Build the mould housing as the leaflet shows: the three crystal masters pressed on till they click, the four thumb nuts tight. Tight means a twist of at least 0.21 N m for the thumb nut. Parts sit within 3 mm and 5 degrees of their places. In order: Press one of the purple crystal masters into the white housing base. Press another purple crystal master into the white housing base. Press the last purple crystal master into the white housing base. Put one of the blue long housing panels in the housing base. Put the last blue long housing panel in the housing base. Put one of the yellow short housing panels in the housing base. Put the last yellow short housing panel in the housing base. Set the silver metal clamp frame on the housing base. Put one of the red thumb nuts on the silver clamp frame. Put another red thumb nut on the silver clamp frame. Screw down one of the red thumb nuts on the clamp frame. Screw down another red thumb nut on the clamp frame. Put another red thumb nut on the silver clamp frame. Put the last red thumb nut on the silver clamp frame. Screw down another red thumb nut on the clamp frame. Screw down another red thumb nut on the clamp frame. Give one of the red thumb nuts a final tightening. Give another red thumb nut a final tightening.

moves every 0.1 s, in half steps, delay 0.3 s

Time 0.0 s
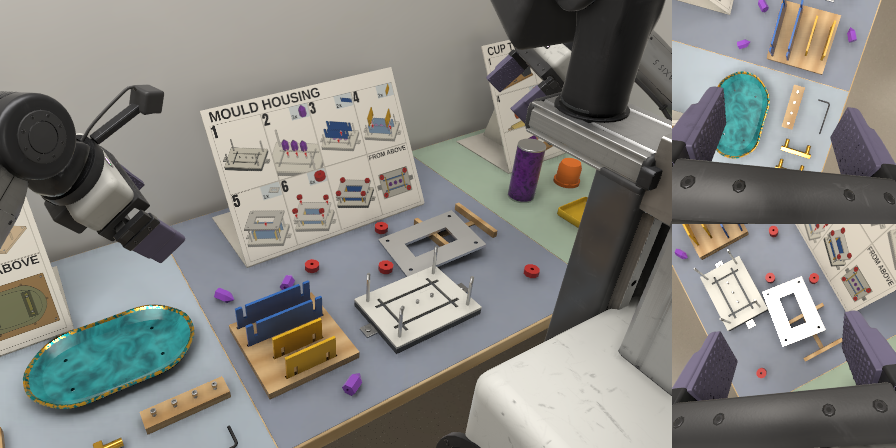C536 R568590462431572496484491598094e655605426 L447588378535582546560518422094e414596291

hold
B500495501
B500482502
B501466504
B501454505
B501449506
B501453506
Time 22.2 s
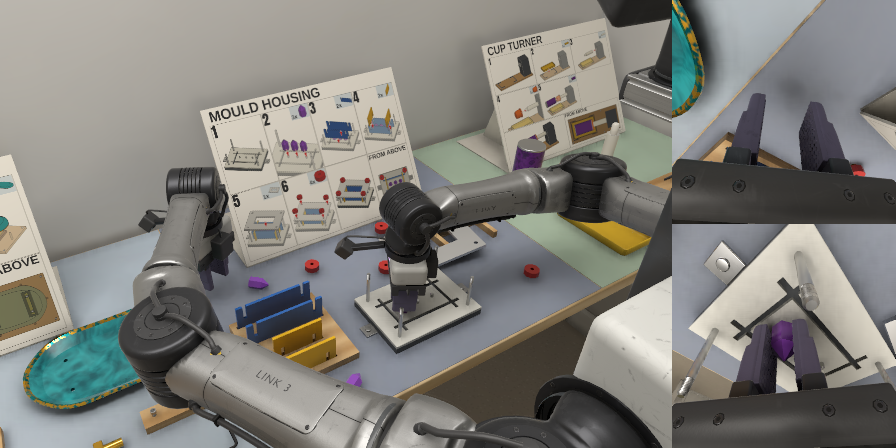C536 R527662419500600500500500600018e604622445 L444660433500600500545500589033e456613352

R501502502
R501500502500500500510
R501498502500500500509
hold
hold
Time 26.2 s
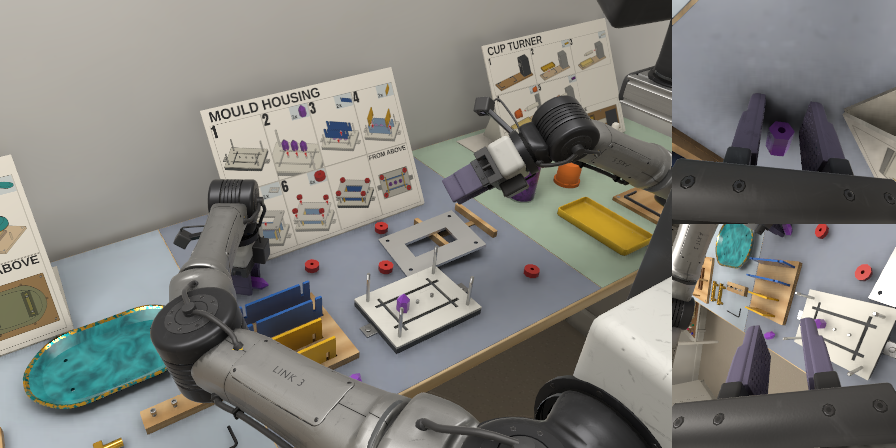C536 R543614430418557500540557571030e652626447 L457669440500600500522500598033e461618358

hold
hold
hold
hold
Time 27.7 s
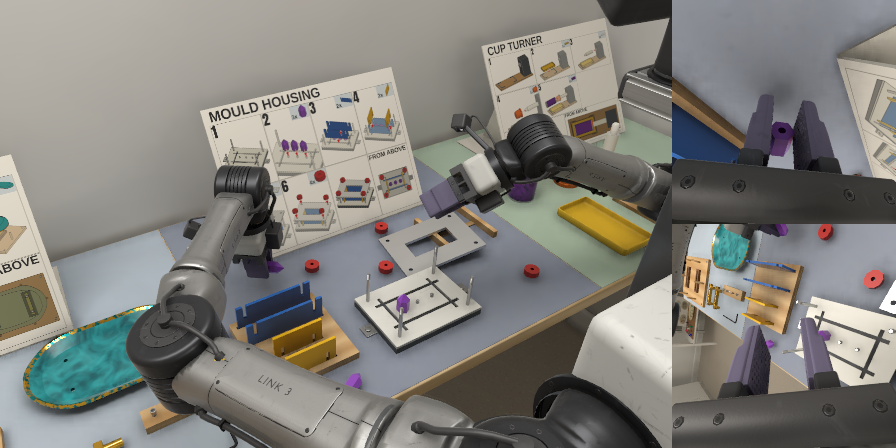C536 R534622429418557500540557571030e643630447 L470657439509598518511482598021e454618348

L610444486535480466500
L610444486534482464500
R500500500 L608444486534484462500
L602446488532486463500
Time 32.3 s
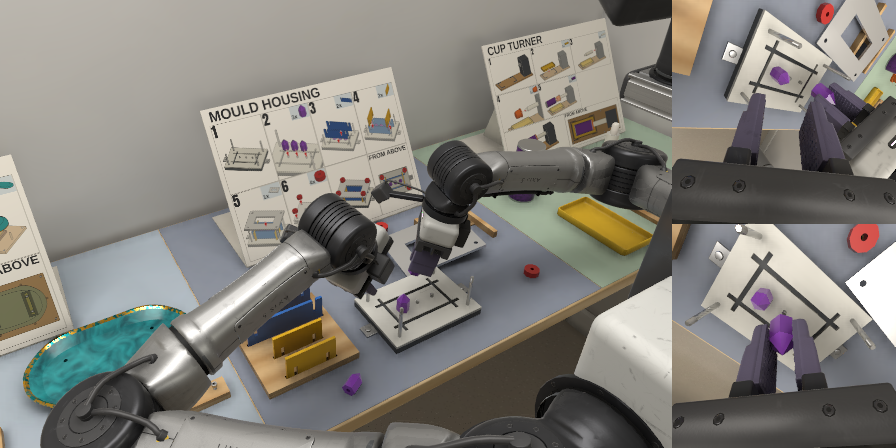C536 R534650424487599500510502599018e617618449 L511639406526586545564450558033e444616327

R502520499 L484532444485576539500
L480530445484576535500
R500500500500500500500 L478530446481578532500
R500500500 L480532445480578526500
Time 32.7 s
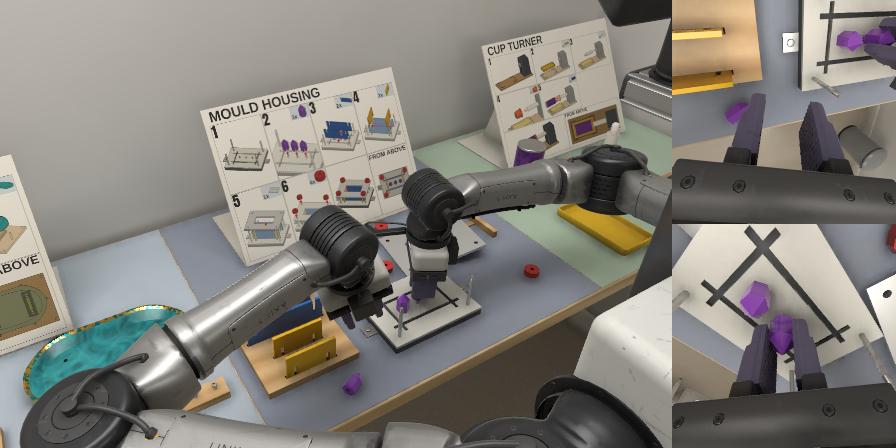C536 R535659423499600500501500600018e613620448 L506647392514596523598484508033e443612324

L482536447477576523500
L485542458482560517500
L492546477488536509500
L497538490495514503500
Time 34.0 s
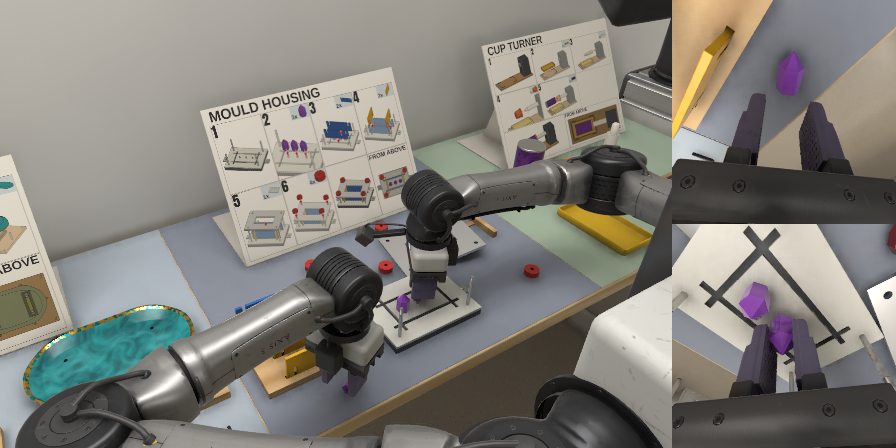C536 R535659423499600500501500600018e613620448 L501660378500600500584500445033e442614321

R500508500
R500506500
hold
hold
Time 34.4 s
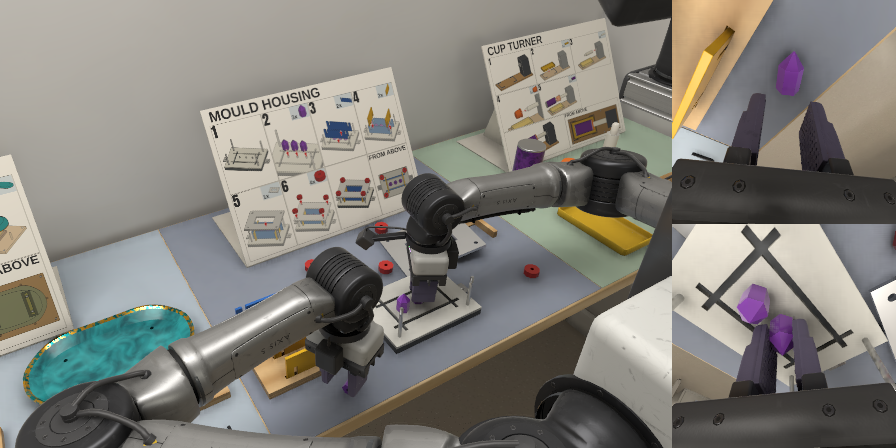C536 R535661423499600500501500600018e613621447 L501660378500600500584500445033e442614321

hold
R500506500
R500512500
R500516500
R500522500
R500524500
R500522500 L500500500
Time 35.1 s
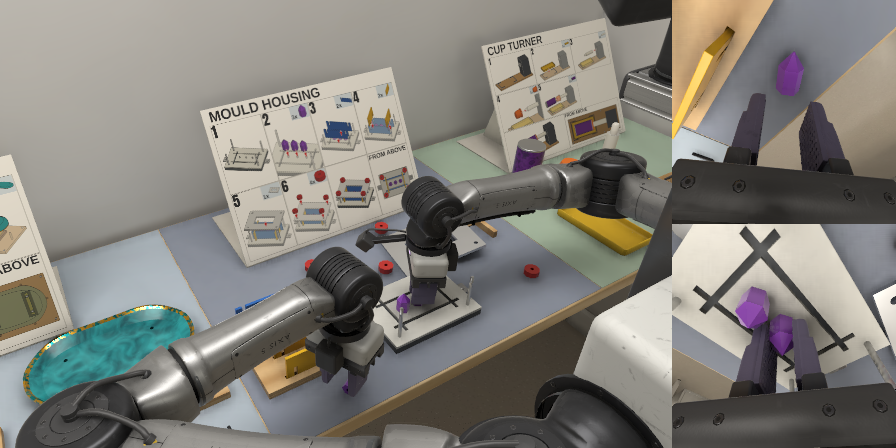C536 R535662423499600500500500600018e613622447 L501660378500600500584500445033e442614321

R500516500
R500508500
R500504500
R500500500500500500510
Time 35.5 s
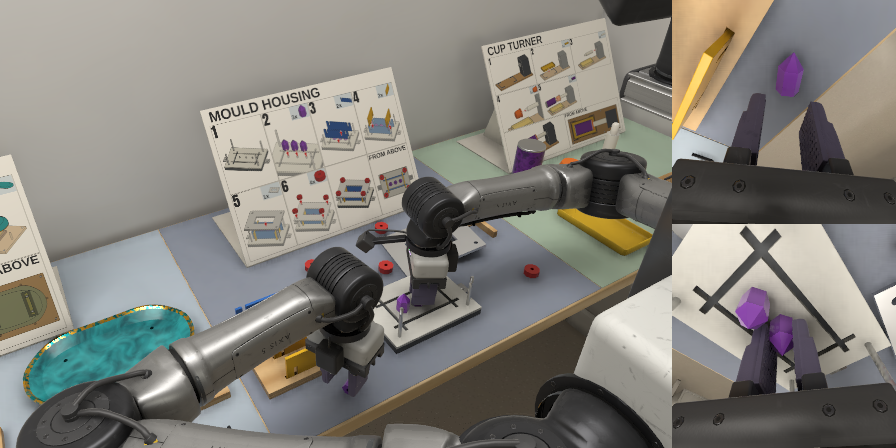C536 R535662423499600500500500600018e613622447 L501660378500600500584500445033e442614322

R500500500500500500509
hold
hold
hold
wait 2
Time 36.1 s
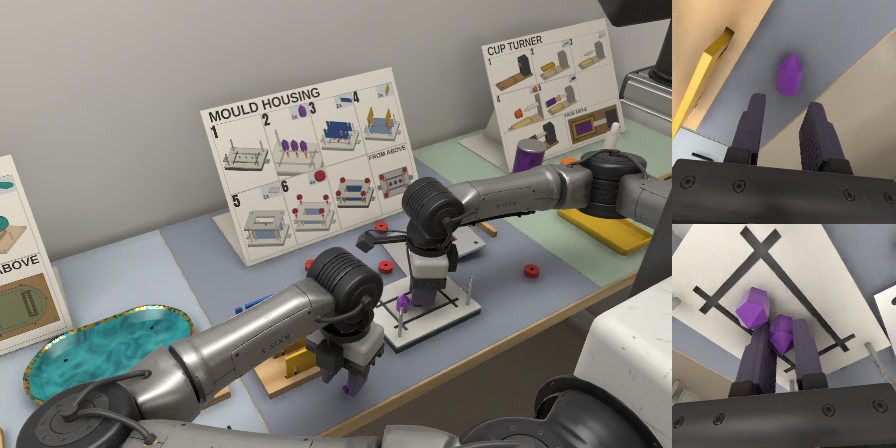C536 R535662423499600500500500600027e613622447 L501660378500600500584500445033e442614322

hold
L501520498500494500500
L501540498500490500500e501514498
L501546498500492500500
L501538498501496502500
L501524498
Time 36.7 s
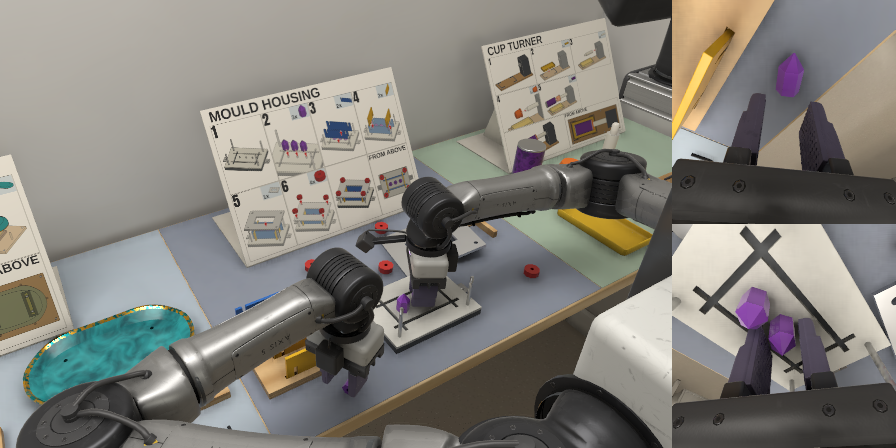C536 R535662423499600500500500600027e613622447 L501663378500600500585500448033e443616321

L500508500
hold
L498500501500500500467
L500500500
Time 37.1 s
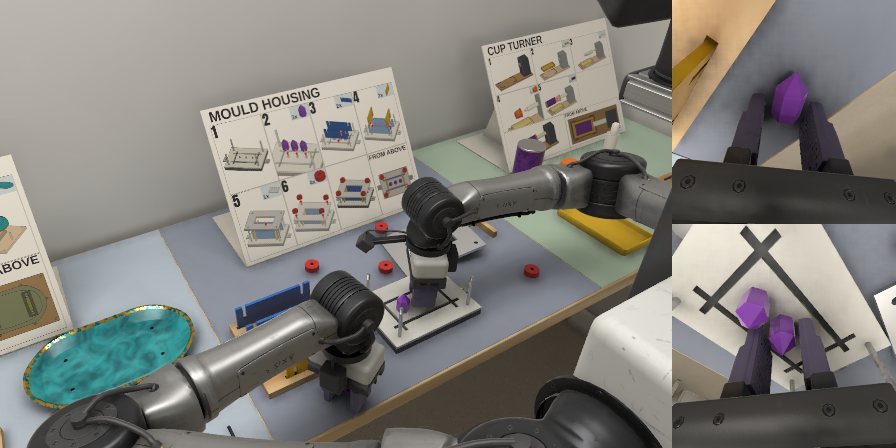C536 R535662423499600500500500600027e613622447 L502670378500600500587500450033e443618321

hold
hold
hold
hold
hold
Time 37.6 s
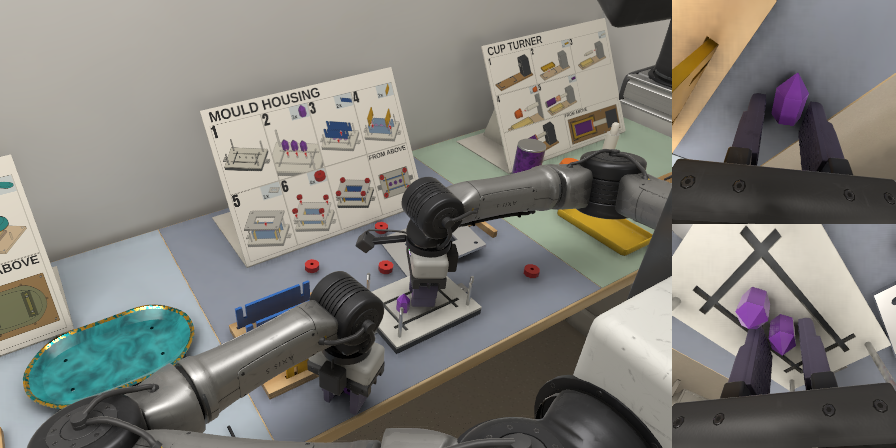C536 R535662423499600500500500600027e613622447 L502670378500600500587500450023e443618321

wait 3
R500472500 L502474508503502497500
R500444500499504504500 L508448523511508495500
R497426505497518521500 L519436559526522489500
R497426511496532540500 L534438592541538483500
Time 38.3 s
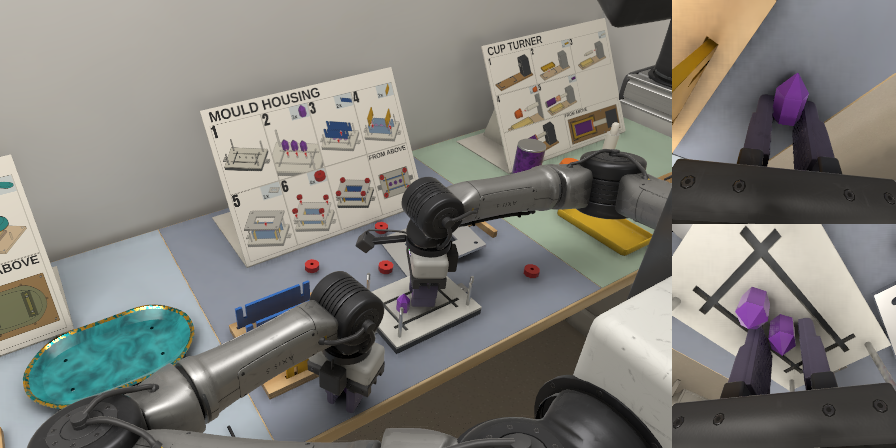C536 R535662423499600500500500600027e613621448 L502669378500600500587500450021e443617321

R498430515493542551500 L543436609551544481500
R497436513486546557503 L543434611556544484500e507496527
R495438512480544559500 L541432611561544488500e510498530
R495436514476542560500 L541432611564542492500
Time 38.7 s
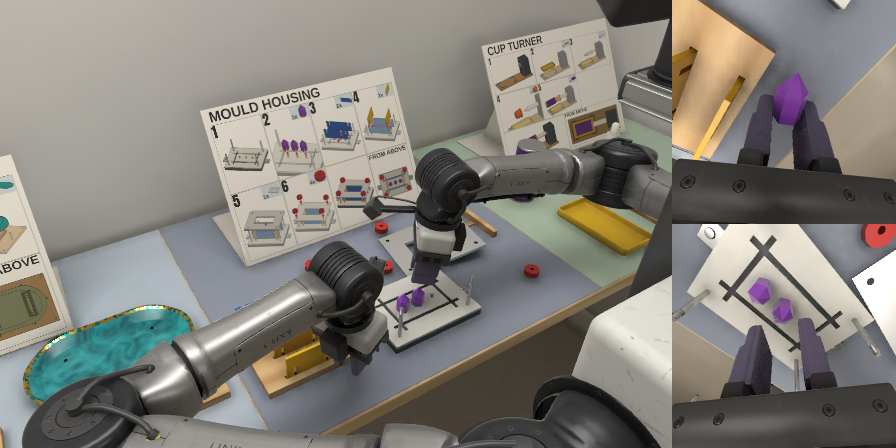C536 R534646424479598500517503599027e622618450 L507656392511597521575506434021e444615326

R498436515472540559500 L539432610563536496500
R499440513469534557500e559536487 L537434604562532499500
R501452510475526546500 L532446583549524500500
R500466506481518532500 L521462557537516501500
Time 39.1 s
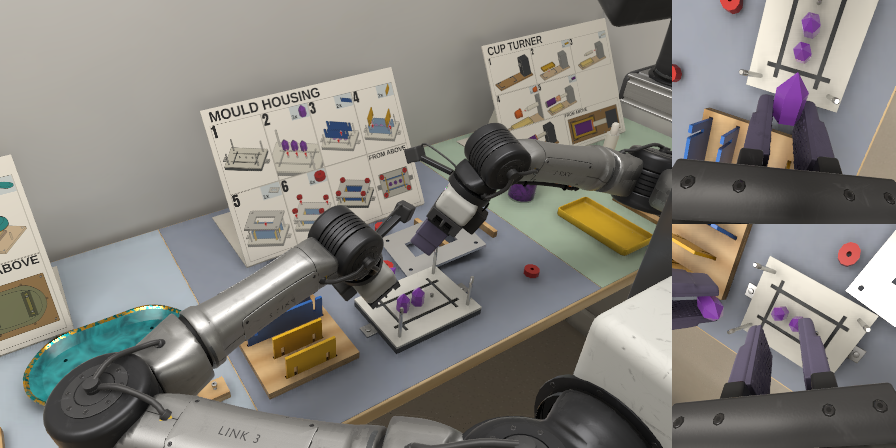C536 R533632427439580500540531586028e637625449 L516641416530579554553533422021e446615334

R497482503488508518500 L508480531521508501500
R498496501496502507500
R498500501
hold
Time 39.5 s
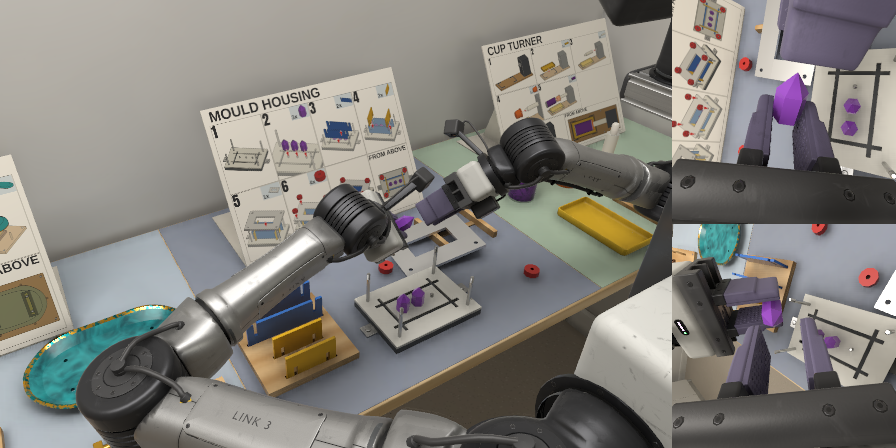C536 R534623429418558501541557571030e644630447 L522631432541558571541558429021e449618339

hold
hold
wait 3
R484510500498498501500
R469518500496498501500
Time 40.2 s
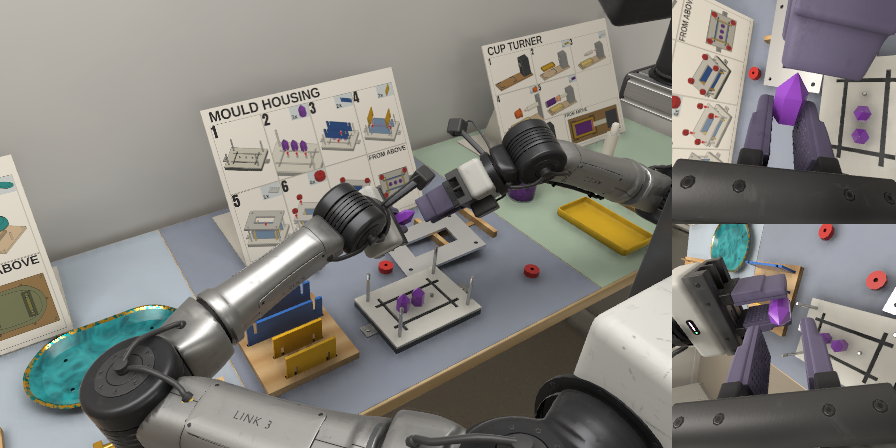C536 R533623429418557501541557571030e644630447 L522631432541558571541558430021e449618339

R463522499
R469518500
R484512500
R496504499
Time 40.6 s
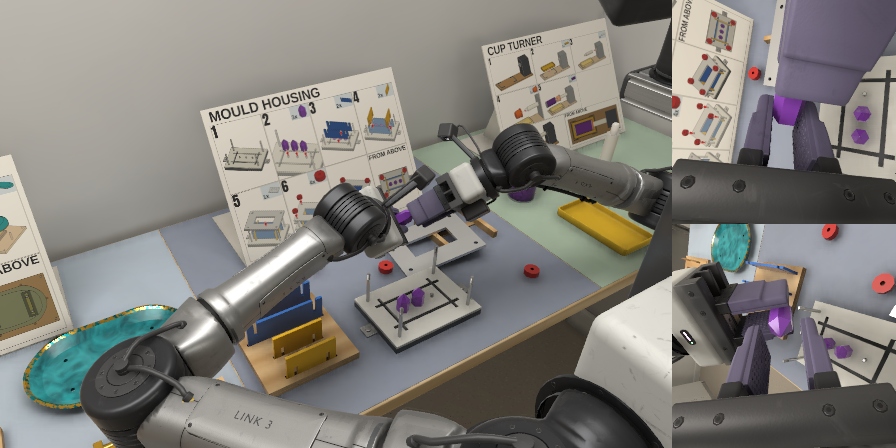C536 R528626429418557499540559570030e639632446 L522631432540558571541558430021e449618339

hold
R500500500500500500470
R500500500
hold
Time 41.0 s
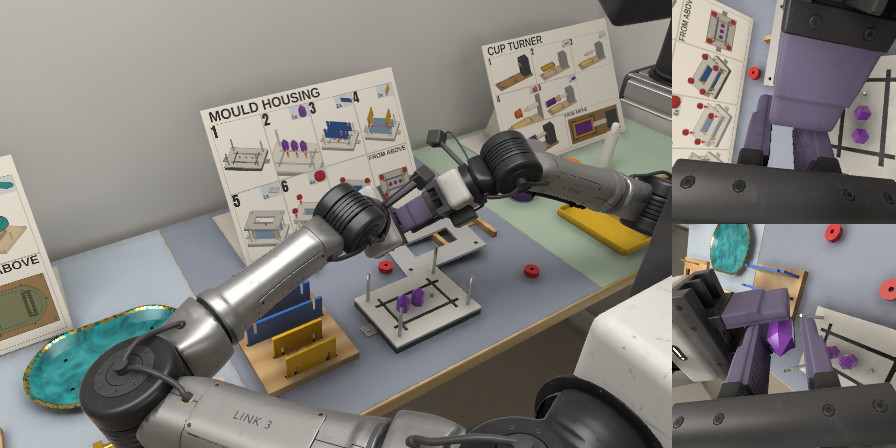C536 R526627429418557499540559570030e637633446 L522631432541558571541558430021e449618339

hold
hold
hold
hold
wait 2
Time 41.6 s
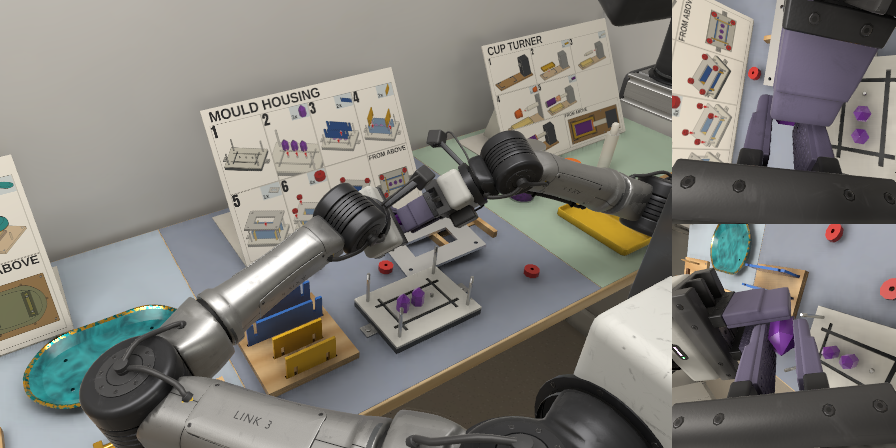C536 R526627429418557499540559571018e637633446 L522631432541558571541558430021e449618339

hold
L500500500500500500512
hold
hold
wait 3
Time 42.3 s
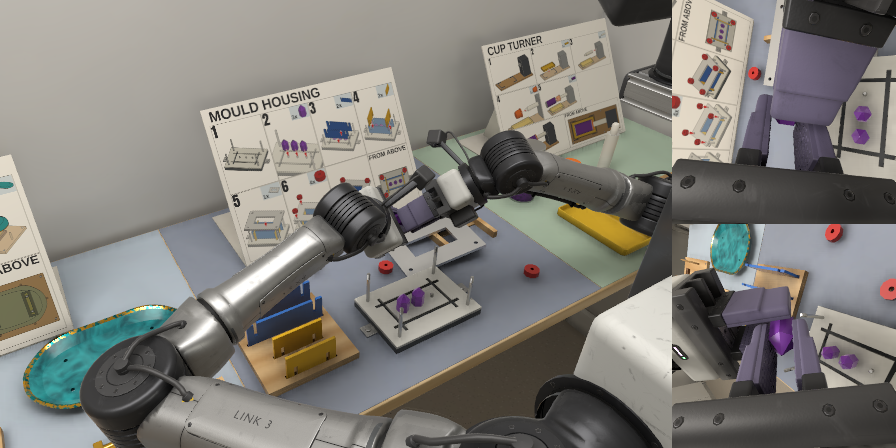C536 R526627429418557499540559570018e637633446 L522631432540558571541558430031e449618339

R508500500503498497500 L496494491
R523498500508494490500 L488482476
R531512498516486475500 L469474459496492491500
R528538495526476456500 L446476444488476476500e471486427
R523554494530468447500 L428482436480462464500e468490407
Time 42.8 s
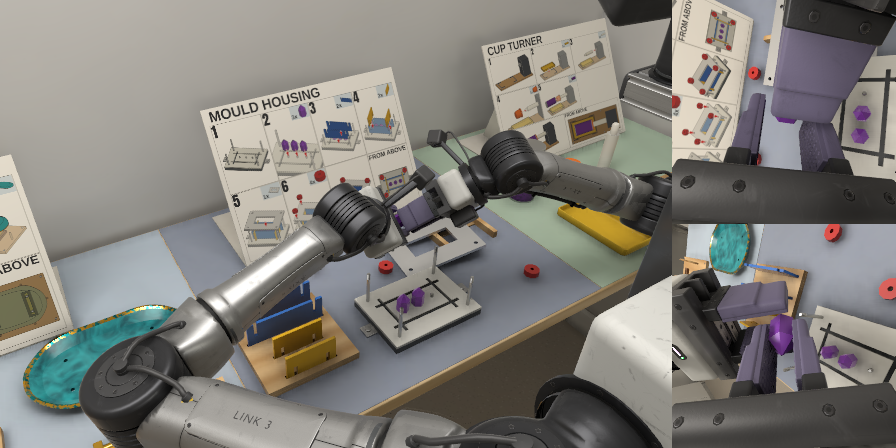C536 R527627429419558499540557572018e639632447 L521630431540558571541558430033e448617337

R523560494529464443500 L418486432476456455500e474494399
R526560495526460440500 L418490432477452450500e478492392
R528558495522458441500 L424492437477452452500
R528558495516456442500 L435494447481460459500
